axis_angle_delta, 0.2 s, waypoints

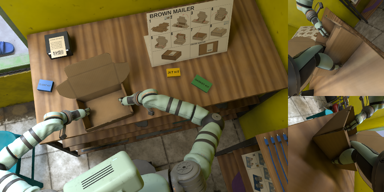R 483 -89 19, 43 0 -90, 1 100 1, 5, tips 9 36 105, 18 52 104, 3 55 104. L 446 145 26, 27 4 -96, -23 97 -2, 21, tips 13 -33 105, 18 -66 106, 3 -66 106. Base. Camera 76 -74 1296, 31 -7 -95, -19 -98 2

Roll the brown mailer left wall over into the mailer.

right position: 0.1 0.0 -0.1; rotation: 0.98 0.19 0.07 0.2; gripper: 0.0; thumb: 0.6 1.4 -0.5; index: -0.1 -0.4 -0.1; middle: 0.1 -0.4 -0.1
left position: 0.0 0.1 -0.1; rotation: 0.57 -0.82 0.00 1.4; gripper: 0.0; thumb: 0.3 -2.6 -1.4; index: -0.1 2.1 -0.5; middle: 0.0 1.1 -0.3
base: 0.0 0.0 0.0
